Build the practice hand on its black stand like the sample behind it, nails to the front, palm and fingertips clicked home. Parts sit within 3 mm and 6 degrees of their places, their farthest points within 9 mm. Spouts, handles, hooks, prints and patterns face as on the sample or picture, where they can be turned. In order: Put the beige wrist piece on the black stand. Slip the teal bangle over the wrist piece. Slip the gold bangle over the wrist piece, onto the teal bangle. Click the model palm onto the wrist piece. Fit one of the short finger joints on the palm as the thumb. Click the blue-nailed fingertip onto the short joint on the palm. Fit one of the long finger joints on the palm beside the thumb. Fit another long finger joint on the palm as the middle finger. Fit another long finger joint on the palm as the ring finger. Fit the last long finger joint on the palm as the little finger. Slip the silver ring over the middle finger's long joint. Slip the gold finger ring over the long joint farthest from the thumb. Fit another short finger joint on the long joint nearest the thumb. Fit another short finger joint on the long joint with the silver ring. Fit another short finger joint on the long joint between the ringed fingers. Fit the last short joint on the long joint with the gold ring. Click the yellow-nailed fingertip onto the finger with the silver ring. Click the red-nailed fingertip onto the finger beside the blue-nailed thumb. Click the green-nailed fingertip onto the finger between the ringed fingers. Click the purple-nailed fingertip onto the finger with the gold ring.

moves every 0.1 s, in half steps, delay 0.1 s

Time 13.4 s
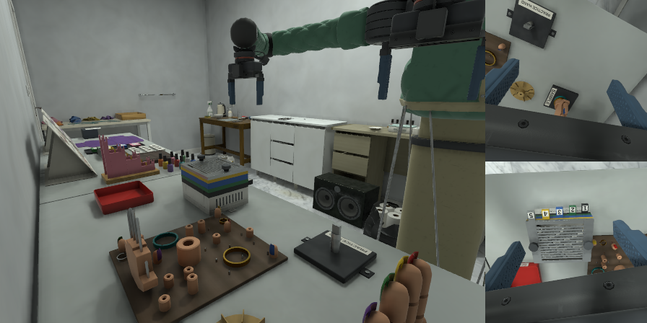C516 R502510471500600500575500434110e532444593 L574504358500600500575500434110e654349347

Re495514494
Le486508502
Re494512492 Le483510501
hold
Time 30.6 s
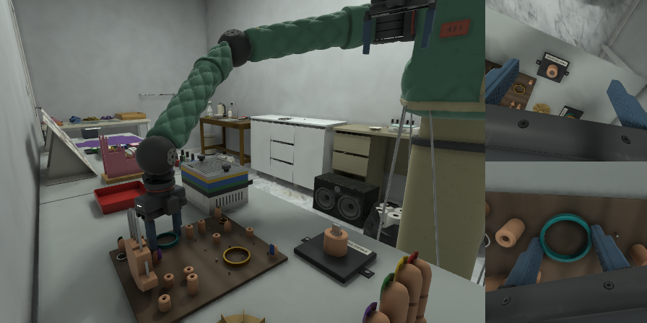C516 R452588388500600501560500580060e496463485 L589478412500600500575500434110e664337357

R503458500e500486494
R510430499e497468503
R524408498
R550408494
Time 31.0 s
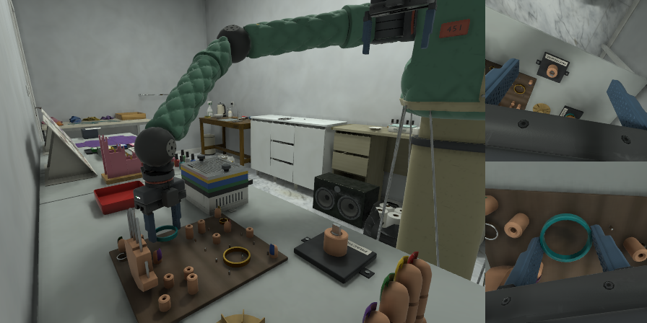C516 R452581388500600500560500580060e495457488 L589478412500600500575500434110e664337357

R580430492
R603460488500500500500e498482501
R612480486e499488490
R618490484e500492482
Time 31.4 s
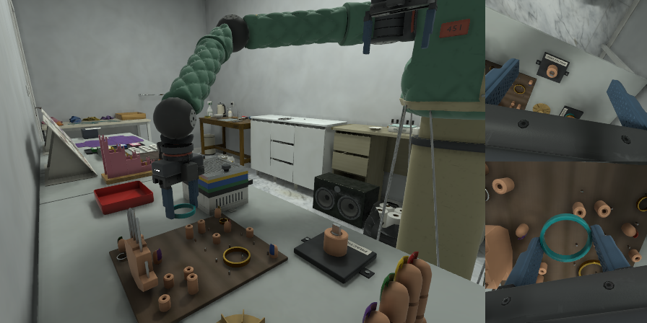C516 R467567386499600500560500580060e494449494 L589478412500600500575500434110e665337356

R619494485 Le485512492
R619490485
R620490487
R616494488
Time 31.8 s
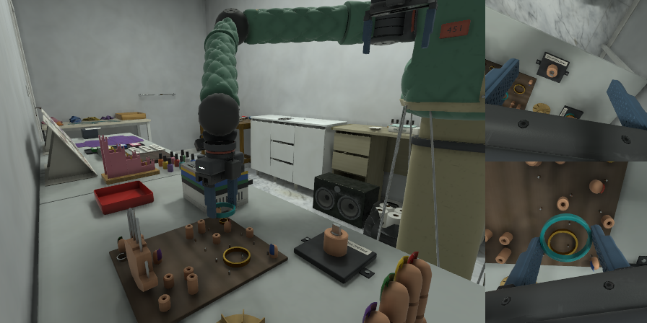C516 R491565383499600500560500580060e494445492 L589478412500600500575500434110e665337356

R615492486
R619492485e503506458
R619494485e504502455
R619492485e506502448
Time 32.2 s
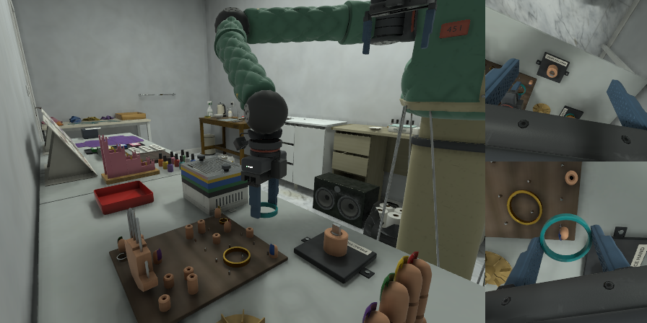C516 R514564381499600500560500580060e495445488 L589478412500600500575500434110e665337356

R616492485
R613494488
R612498489
R587506489e510516447
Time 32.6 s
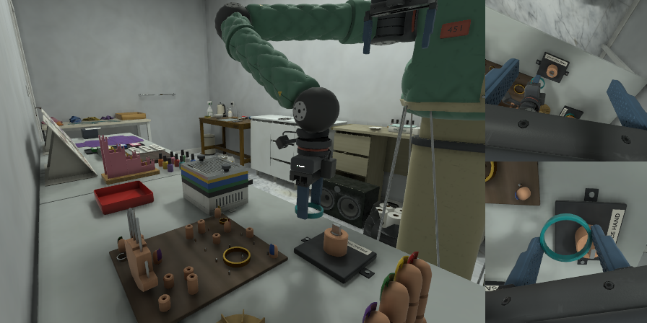C516 R539564378499600500560500580060e496445478 L589478412500600500575500434110e665337356

R554522493
R524526498
R508514501
hold
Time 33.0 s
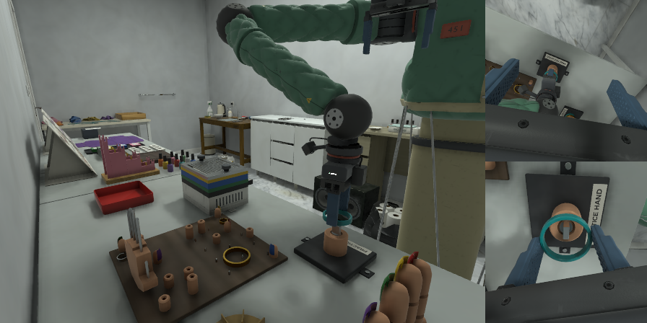C516 R551568376500600500560500580060e497449470 L589478412500600500575500434110e664338357

hold
hold
R503508497
R503522497
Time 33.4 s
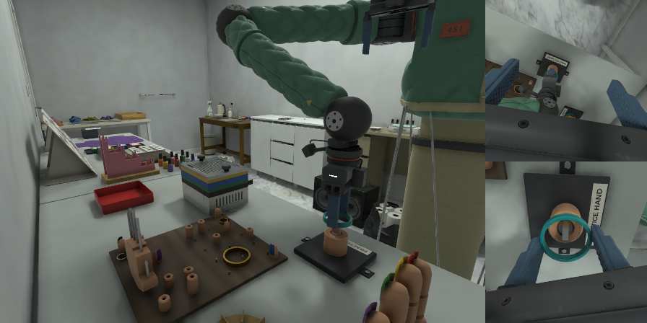C516 R551568376500600500560500580060e497449470 L589478412500600500575500434110e664337357

R502532499
R502532499
R504534502
R503534503498502501500e507524484
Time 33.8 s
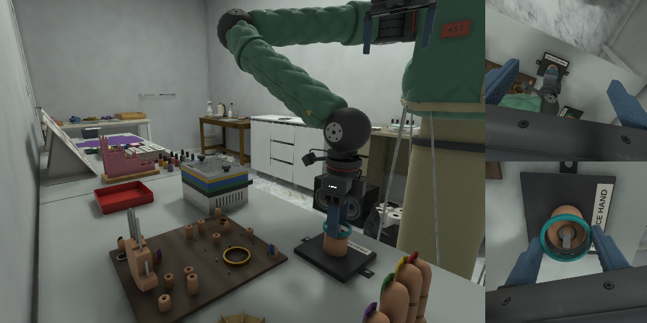C516 R551574375500600500560500580060e498453468 L589478412500600500575500434110e664338357

R501540502
R503542500
R504536502
R503520500
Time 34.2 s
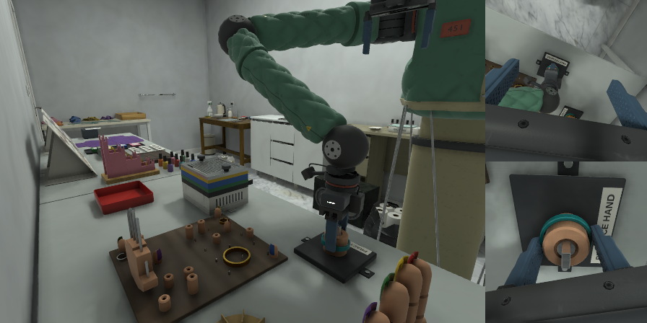C516 R551583376500600500561500579060e499458466 L589478412500600500575500434110e664337357

R503508500
hold
R503498500
hold
hold
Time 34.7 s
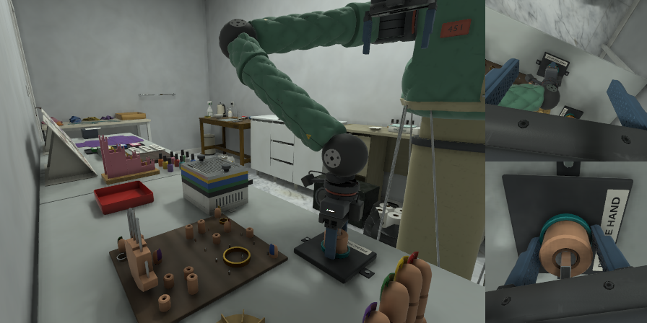C516 R551586376500600500561501579060e499460466 L589478412500600500575500434110e664337357

R503498500500500500514
hold
hold
hold
hold
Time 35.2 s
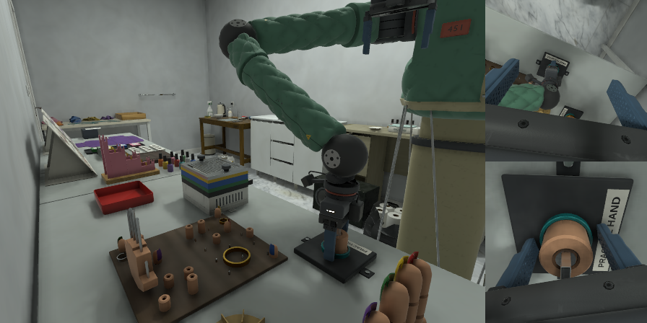C516 R551586376500600500561500579074e499460466 L589478412500600500575500434110e664337357

hold
R503484500
R503464500
R497440500e494464508
R487420500
